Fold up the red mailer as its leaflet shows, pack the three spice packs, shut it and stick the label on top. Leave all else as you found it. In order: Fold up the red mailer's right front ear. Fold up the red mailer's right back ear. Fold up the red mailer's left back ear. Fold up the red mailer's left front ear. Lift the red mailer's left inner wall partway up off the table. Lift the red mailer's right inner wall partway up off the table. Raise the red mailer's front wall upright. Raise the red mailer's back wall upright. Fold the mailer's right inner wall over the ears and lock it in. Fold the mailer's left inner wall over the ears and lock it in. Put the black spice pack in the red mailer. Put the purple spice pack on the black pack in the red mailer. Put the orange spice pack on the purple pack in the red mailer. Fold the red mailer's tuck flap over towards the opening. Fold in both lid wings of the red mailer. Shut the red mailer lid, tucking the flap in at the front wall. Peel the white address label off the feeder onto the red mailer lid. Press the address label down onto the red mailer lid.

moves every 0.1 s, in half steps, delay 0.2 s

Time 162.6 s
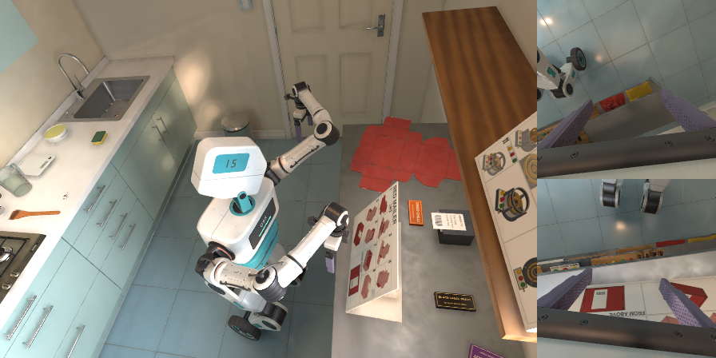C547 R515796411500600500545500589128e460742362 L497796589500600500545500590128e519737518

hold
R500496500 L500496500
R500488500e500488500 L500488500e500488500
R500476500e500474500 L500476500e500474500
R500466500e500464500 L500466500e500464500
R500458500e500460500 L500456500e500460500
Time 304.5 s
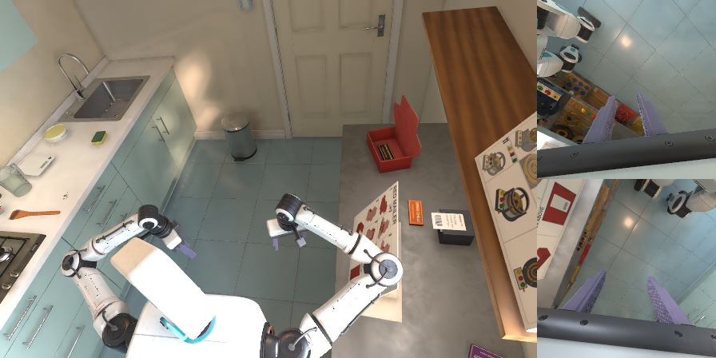C547 R473758403488598515403492478078e540722356 L380767409516598508439503579040e303728383

hold
R500502502500500500500
hold
hold
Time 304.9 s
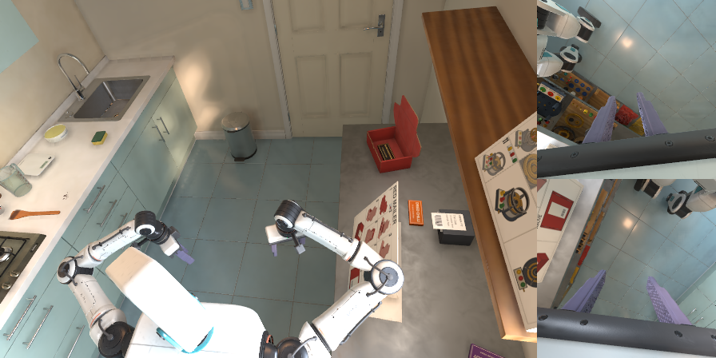C547 R472758399488598515403492477078e539722352 L380767405516598508439503579040e302728378

hold
hold
R533506455498490518500
R565512406497478534500
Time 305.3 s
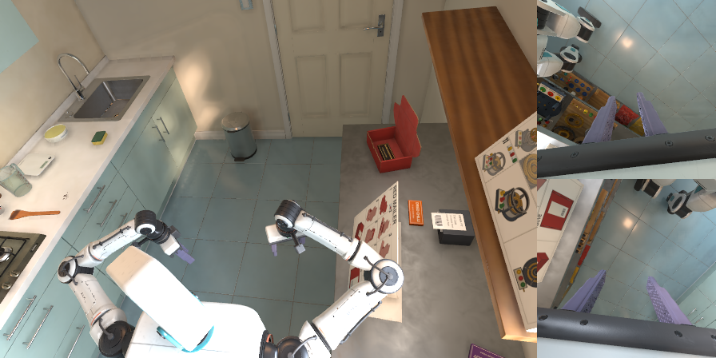C547 R472758399488598515403492477078e539722352 L380767405515598508439503579040e302728378

R582516385499476534500
R575518387501476526500
R571518388502478516500
R575520387505478509500
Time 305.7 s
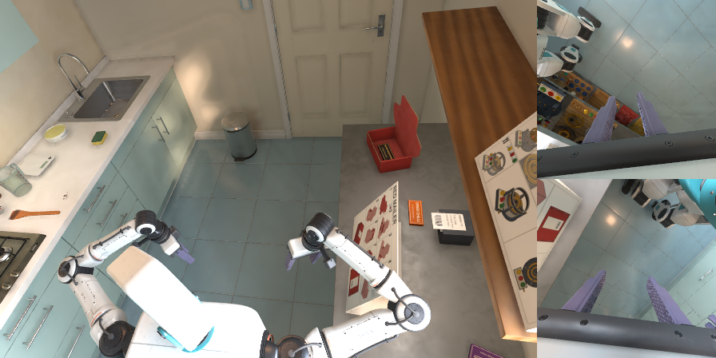C547 R484761383468594511410474466078e552729326 L380767405516598508439503579040e302728378

R581524389508478501500e468500332
R587528394507480495500e454508353
R594530401507480489500e444510374
R604532406508480483500e442512396
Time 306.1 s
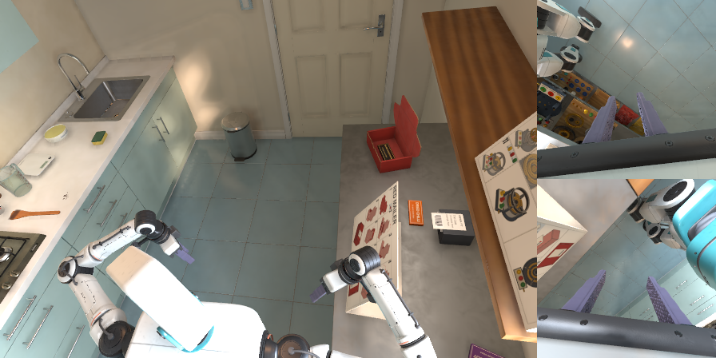C547 R501765359459591510419469450078e550730285 L380767405516598508439503579040e302728378

R615534417506480477500e444500418
R621538429503482472500e448472435
R628538440501482470500e460468456
R635538451499480468500
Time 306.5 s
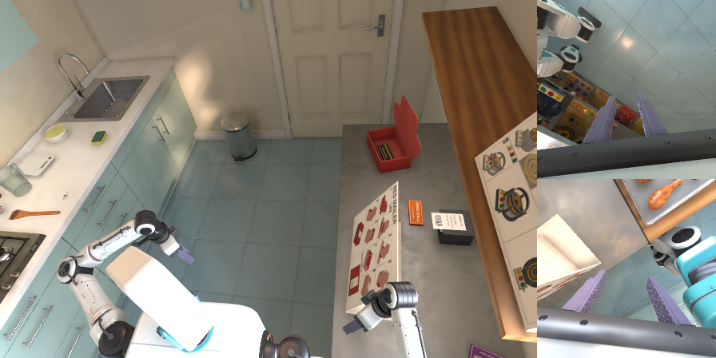C547 R524772339468594511425482437078e538732260 L380767405516598508439503579040e302728378

R642540464497482470500
R643540474495484469500
R642538484493484471500
R644538490489484473500e533498537
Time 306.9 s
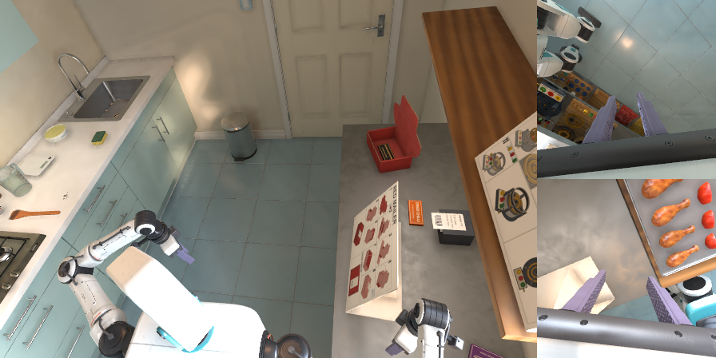C547 R553781328487599509432497427078e532728255 L380767405516598508439503579040e302728378

R643538492488484475500e538504546
R643538494486486477500e539500554
R641540494486488481500e544502567
R637538493486488483500
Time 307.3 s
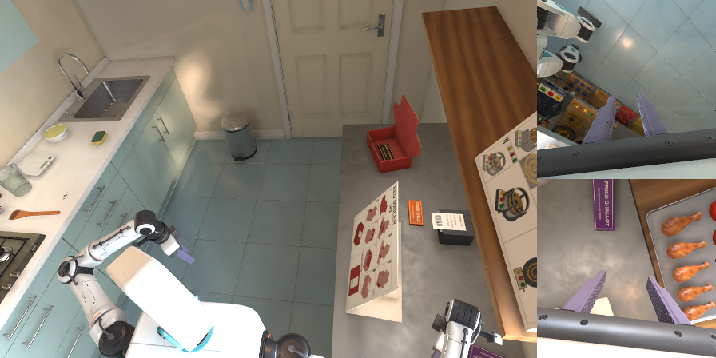C547 R584789326505600502441504419078e539727262 L380767405516598508439503579040e302728378

R617532491487488487500
R588526488489492491500
R549514493493496493500
hold
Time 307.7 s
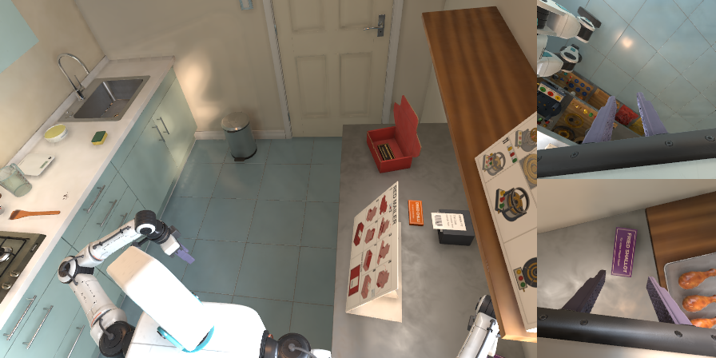C547 R612797324515599493449501414078e547728277 L380767405516598508439503579040e302728378

hold
hold
R511546495
R519588490500502500500
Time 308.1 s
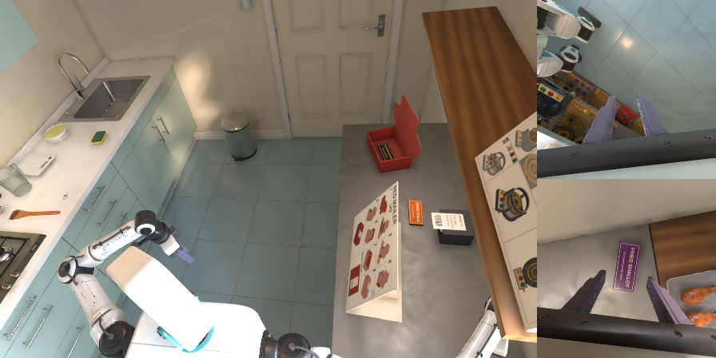C547 R618799323518598490451500413078e549729282 L380767405516598508439503579040e302728378

R519588490
R515566493
R509542495
R504524496500500498472
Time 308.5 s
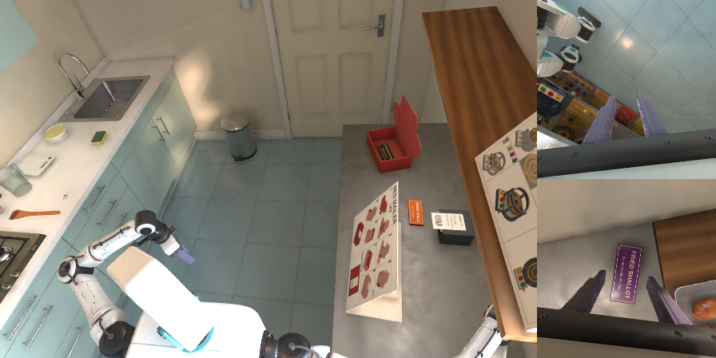C547 R622813321518598490450500413078e550730285 L380767405515598508439503579040e302728378

hold
R500502500
hold
hold
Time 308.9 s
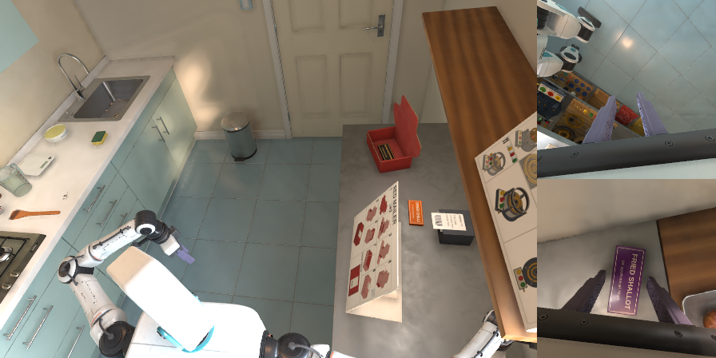C547 R623820321518598490450500413078e551731288 L380767405515598508439503579040e302728378

hold
R500496500
R500478500500500500496
R494456501
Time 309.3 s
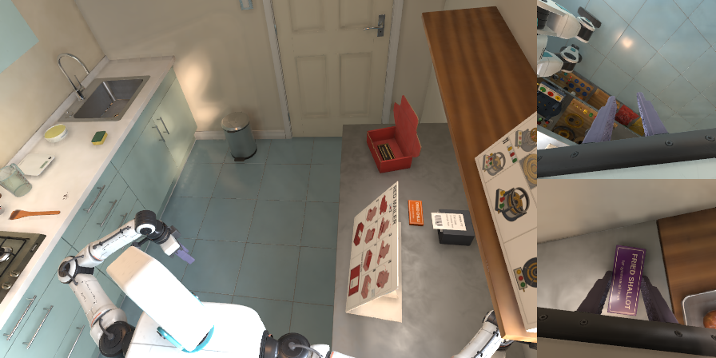C547 R623820321518598490450500413054e551731288 L380767405515598508439503579040e302728378

R469428507500502502500
R441406512500506502500e481490448
R408414513504514504500
R386436511505520509500
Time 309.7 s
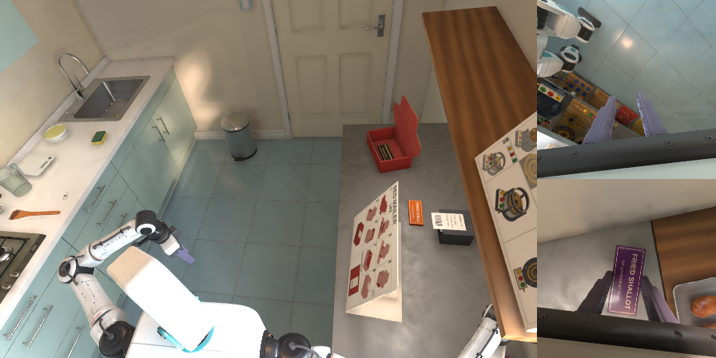C547 R618807322518598490449500414054e550729283 L380767405515598508439503579040e302728378

R375448508507520511500
R371450505509520515500
R367450503510520517500
R367450505512520519500e468506457
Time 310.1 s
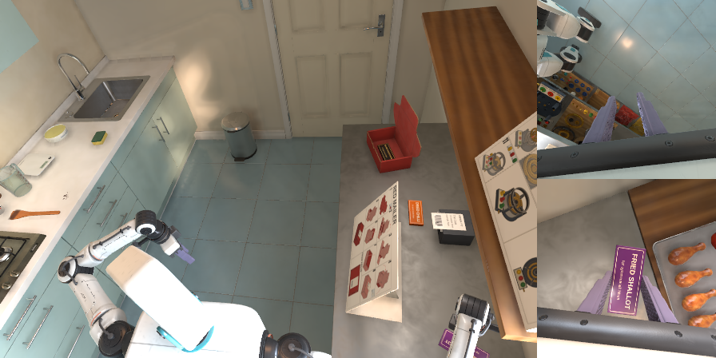C547 R593793324513599492438502422054e543726269 L380767405515598508439503579040e302728378

R366452509512518523500
R368452513512516525500e471484469
R369450523512514525500
R370448534512514525500
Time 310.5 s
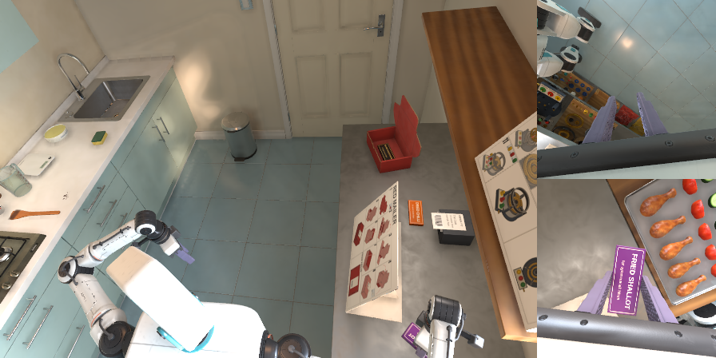C547 R565781325499600500427499431054e535727258 L380767405515598508439503579040e302728378

R373448546512512525500
R378448556512510523500
R385450567510508521500
R392450578510508521500
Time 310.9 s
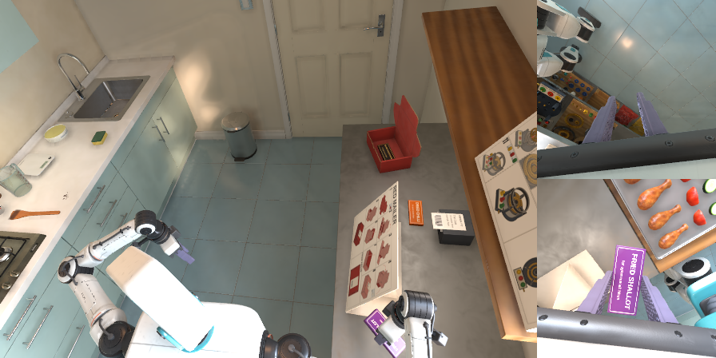C547 R537770333483598510422493438054e532724255 L380767405515598508439503579040e302728378

R399452589510508519500
R404454595509508515500e563506597
R408456600507510511500e569520635
R413460604507510507500e564536665
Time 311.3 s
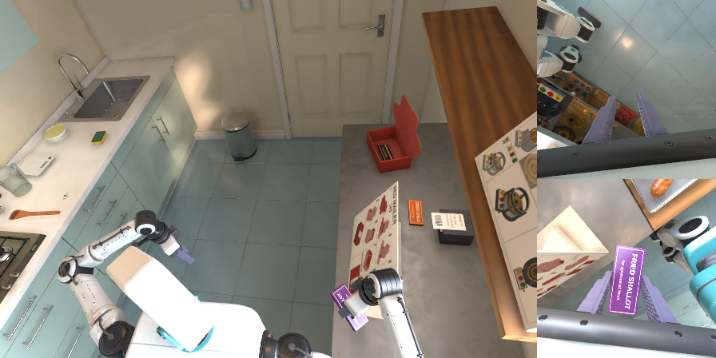C547 R514759350473595517419487443054e541723266 L380767405515598508439503579040e302728378

R422464601508512503500
R428466595506514501500e516530682 Le500500498
R428468597506516499500e491510676
R426468603507518495500e467492674
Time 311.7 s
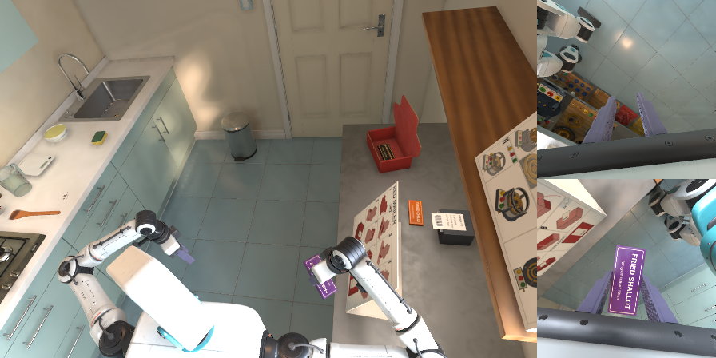C547 R496751372472593524415487450054e554729302 L380767405515598508439503579040e302728378

R421472605507524493500e451462648
R419474605509528491500e440434619
R427476589511526491500e441430587
R441482571509524491500e445440565
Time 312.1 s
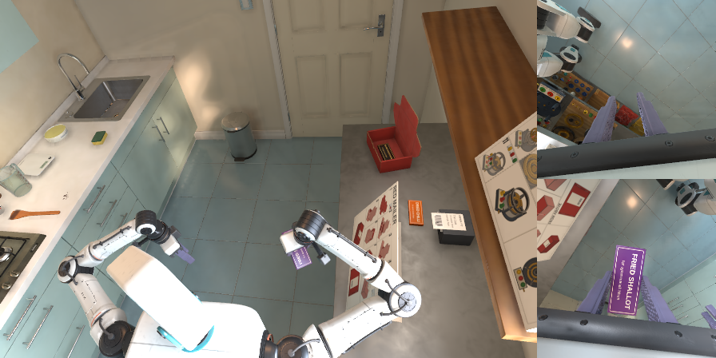C547 R479744394482593531407494464054e547727340 L380767405515598508439503579040e302728378

R464490543507516495500e464466539
Re489490511
R500502502
hold
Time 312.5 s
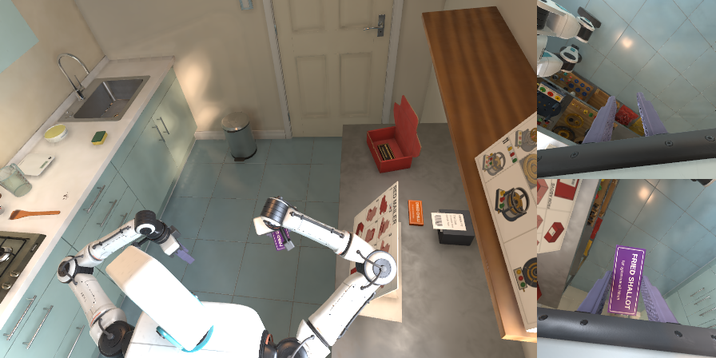C547 R468741407493592538402501478054e534714356 L380767405515598508439503579040e302727378

hold
R500500500 B502500500
B507500501
B513500503
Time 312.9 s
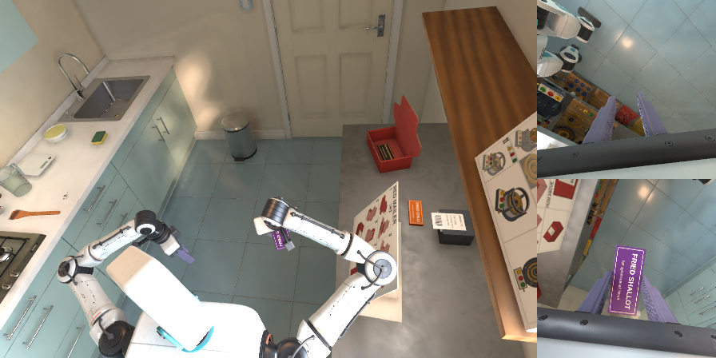C547 R468741407492592539402501478054e535714356 L380767405515598508439503579040e302727378

B519500504
B525500505
B531500506
B536500507
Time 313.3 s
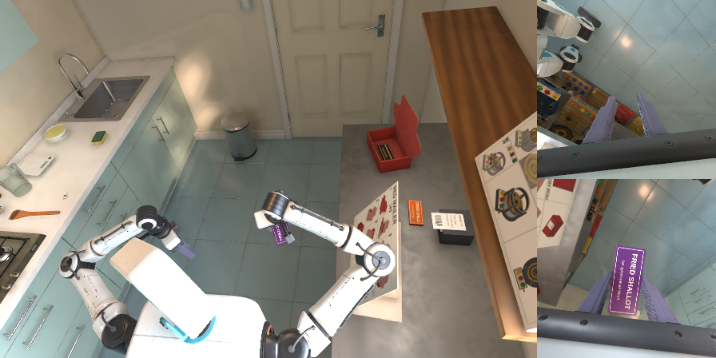C547 R468741414492592539403501477054e535714362 L380767411515598509438503578040e302727383

B541500508
B545501509
B550501509
B554501510
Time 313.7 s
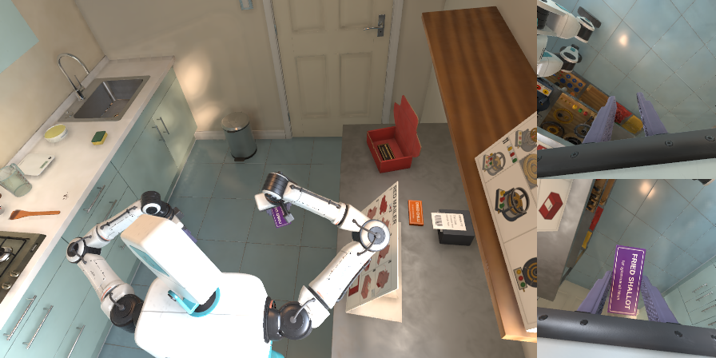C547 R467741432491592538403501475054e536714380 L379767427515598509436503577040e303727396

B558500511
B561500512
B564501513
B566501513
